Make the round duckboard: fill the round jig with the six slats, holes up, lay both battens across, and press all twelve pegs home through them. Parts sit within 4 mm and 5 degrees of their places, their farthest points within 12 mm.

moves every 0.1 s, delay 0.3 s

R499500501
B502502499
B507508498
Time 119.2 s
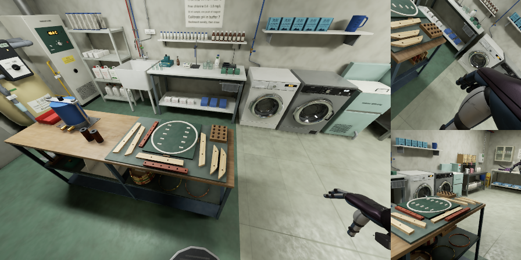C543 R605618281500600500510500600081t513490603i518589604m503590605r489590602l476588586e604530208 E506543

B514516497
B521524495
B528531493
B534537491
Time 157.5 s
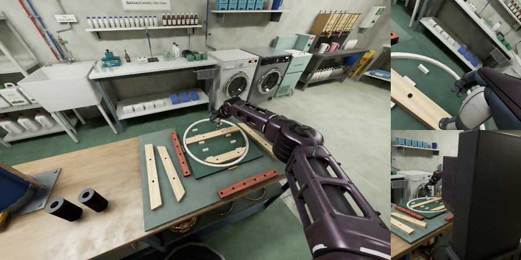C543 R522619387498600500465499594045t513510604i520568606m505567605r492534553l482533547e558566305 E506543

Rr500500501 B500498511
B500496524
B500494537
B499493547
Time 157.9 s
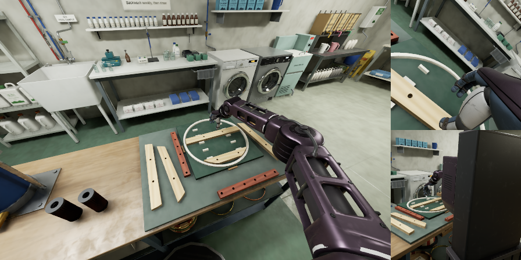C543 R522620387498600500465500594044t512511604i520568606m505567605r492534555l482533549e558566305 E506543

B499492557
B500490564
B500489570
B500489574
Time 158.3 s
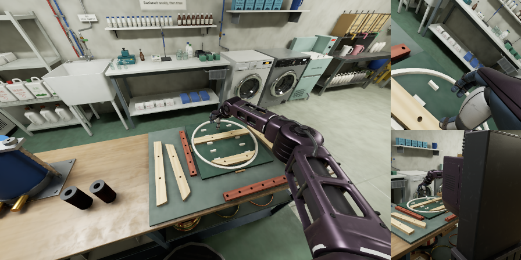C543 R522620387498600500465500594044t512511604i520568606m505567605r492534556l482533550e558566305 E506543

B500489575
R498499499500500499500 B500489575
B499489571
B499490567
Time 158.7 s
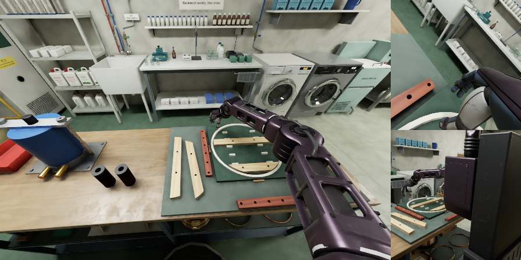C543 R522620387498600500465500594044t512511604i520568606m505567605r492534556l482533550e558566305 E506543

B500491560
B500492552
B500493542
B500496530
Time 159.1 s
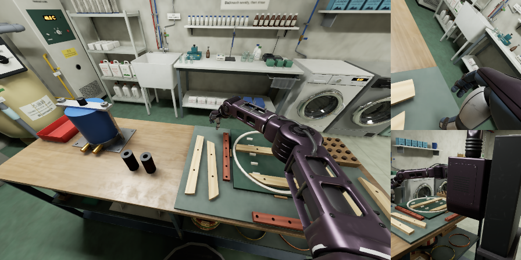C543 R522620387499600500465500594044t512511604i520568606m505567605r492534556l482533550e558566305 E506543

B500498518
hold
hold
hold
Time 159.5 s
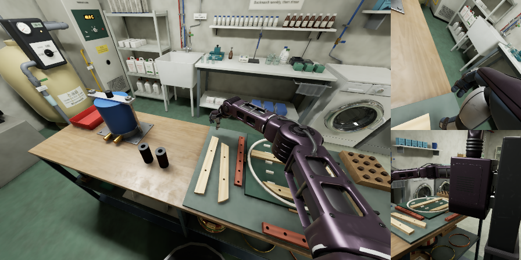C543 R521620387499600500465500594044t512511604i520568606m505567605r492534556l482533550e557566305 E506543

hold
hold
R498499494500497500500t500499500m500501500
R497499487500493500500
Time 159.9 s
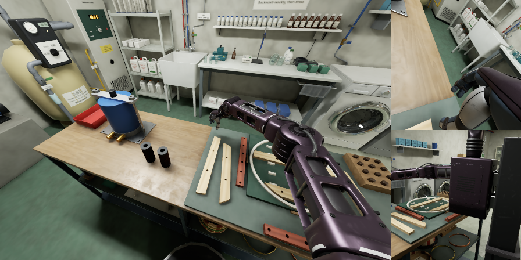C543 R522620387499600500465500594044t512511604i520568606m505567605r492534556l482533550e558566305 E506543

R495499477500487500500
R494499469500482500500
R493499465500480500500
R493500464500480500500
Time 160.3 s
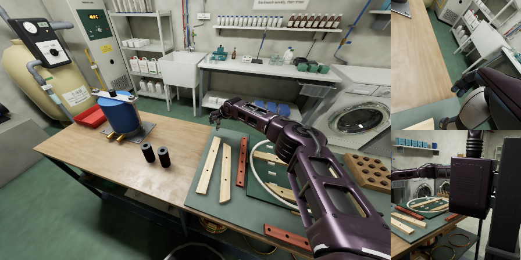C543 R521620385499600500461500592045t512510604i520568606m505568605r492534556l482533550e560566304 E506543

R492500465500480500500
R492499465500479500500e519500489
R493499464500479500500e518499489
R493500464500479500500
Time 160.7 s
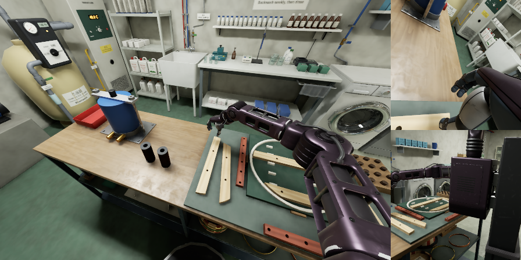C543 R519620372499600500438500579045t512510604i520568606m505568605r492534556l482533550e571567299 E506543

R493502464499479500500
R493506465499480500500
R493516470500482500500
R495527475500486500500
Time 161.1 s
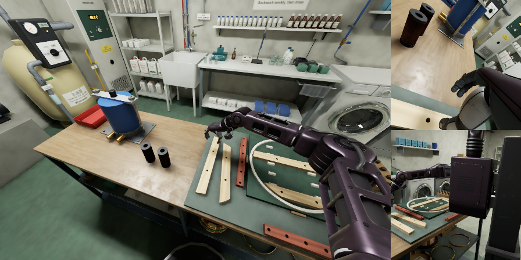C543 R516620358500600501418499558045t512510604i520568606m505568605r492534556l482533550e579567295 E506543

R496529485500491500500
R498524493
R498513498
hold
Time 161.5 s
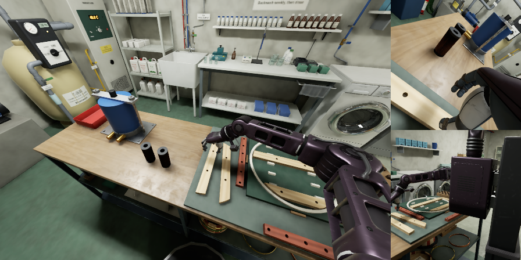C543 R514626345499600501407499536045t512510604i520568606m505568605r492534556l482533550e582572292 E506543

hold
hold
R500506501499500499500
R501513502
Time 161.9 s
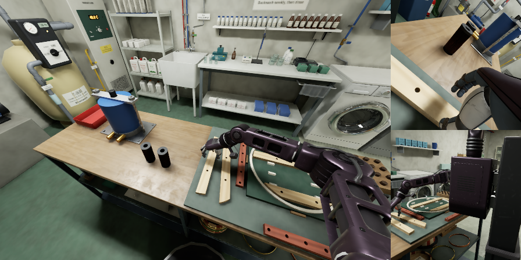C543 R514633344499600501405499532045t512510604i520568606m505568605r492534556l482533550e581576291 E506543

R500517501e497505501
R500515500
R499511500
R499509499
hold
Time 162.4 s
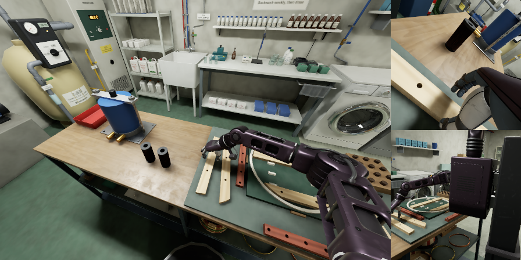C543 R514637344500600499405500532045t512510604i520568606m505568605r492534556l482533550e580577292 E506543

hold
hold
R499500499t500505500i500495500m500495500
hold
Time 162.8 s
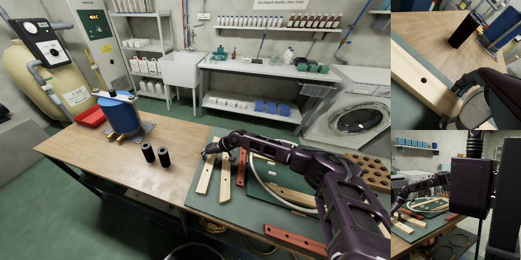C543 R514641344500600500405500532045t512510604i520568606m505568605r492534556l482533550e579579292 E506543

Rt500505500i500495500m500495500
Rt500504500i500494500m500495500
Ri500498500m500498500
Rt501510499i499496499m500497499r500500498l500500499
Rt501516497i499494498m500495498l500500498
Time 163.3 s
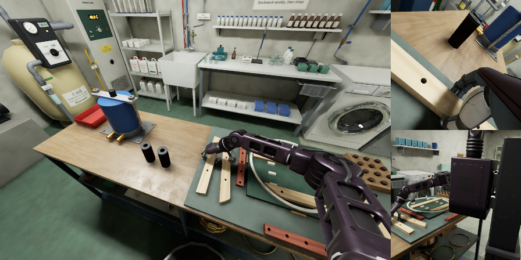C543 R514641344500600500405500532037t512513605i520563606m505563606r492534556l482533550e579579292 E506543

R499499499t501516497m500494498r500500497l501500498
R499491499t501516497i500491499m500492498l501501498
R500481499r500500498l501501498
R501471499500501500500r500500498l500500498
R505467499500503500500i499491498r500500498l500500498
R515474496500508500500
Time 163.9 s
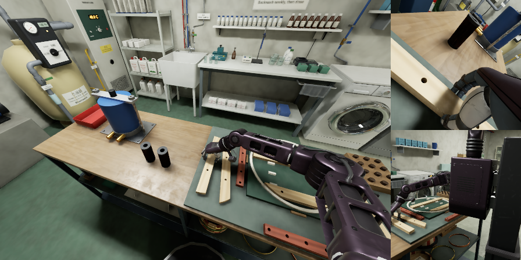C543 R514639344500600500405500532035t512515605i520563605m505563605r492534553l482534547e579578292 E506543

R526485493500513500500r500500498l500500498
R534493492500518500500e527488478
R539497491500520500500
R539499491500520500500t502516497r500501498l500501499
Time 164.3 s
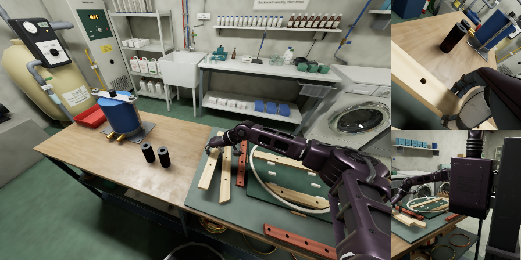C543 R519628343500600500408500540035t512515605i520562605m505563605r492533550l482534545e584573290 E506543

R540500491500520499500
R539499491500520499500
R540499491500520500500
R540499491500520500500r499501499
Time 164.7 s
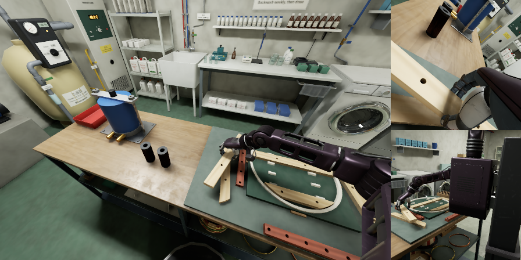C543 R535627340500600500423500563035t512515605i520562605m505563605r492534548l482535543e595569280 E506543

R540499491500520500500
R539499491500520500500
R540499491499520500500
R540499491499520499500
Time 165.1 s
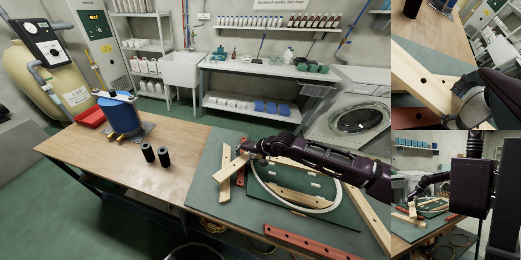C543 R551627337500600500444500583035t513515605i520562605m505563605r492535547l482535543e603568268 E506543

R540499491500521499500
R539500491500521499500e508493477
R539500491500520500500
R540499491500520500500
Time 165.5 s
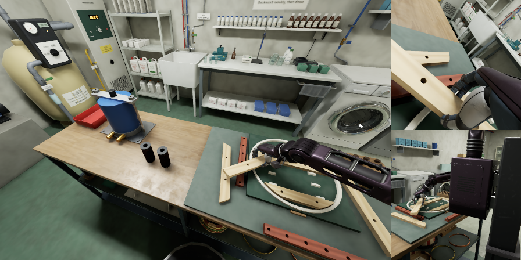C543 R568626334500600499470501595035t513515605i520562605m505563605r491535547l482535543e608566257 E506543

R540499491500520499500
R540499491500520499500
R539499492500520500500
R536503492500519500500
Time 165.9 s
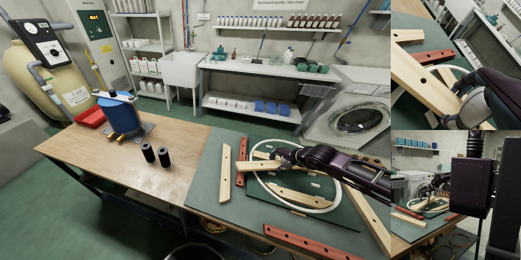C543 R585627330500600499498501600035t513515605i520562605m505563605r491535547l482535543e611565248 E506543

R531506493500516499500
R519509495500510499500
R509511498500505500500
R501508499
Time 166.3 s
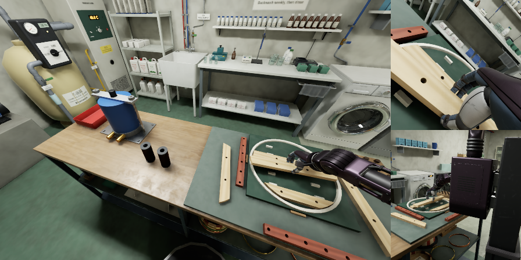C543 R601628327499600500526501597035t513515605i520562605m505563605r491535547l482535543e612564242 E506543

R499503500
R499500500500500499500
hold
hold
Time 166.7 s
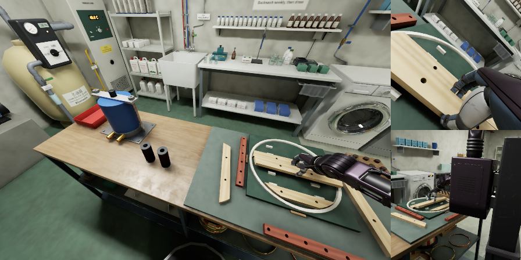C543 R605631326499600500532501595035t513515605i520562605m505563605r491535547l482535543e612564242 E506543

R499502500
R499504501
R500506501
R500507500
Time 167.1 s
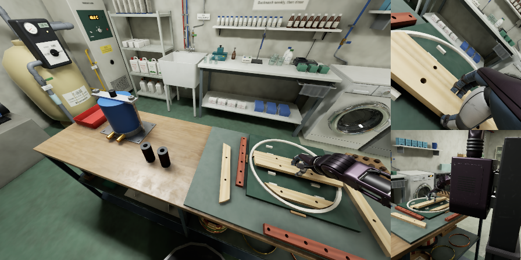C543 R605632326500600500532500595035t513515605i520562605m505563605r491535547l482535543e612565242 E506543

R499507500
R499506500
R499505500
R499504499
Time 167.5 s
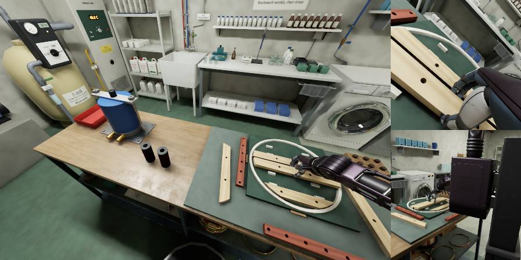C543 R605635326500600499532500595035t513515605i520562605m505563605r491535547l482535543e612565243 E506543

hold
hold
hold
Rt501512498i499494499m500494499r500501500
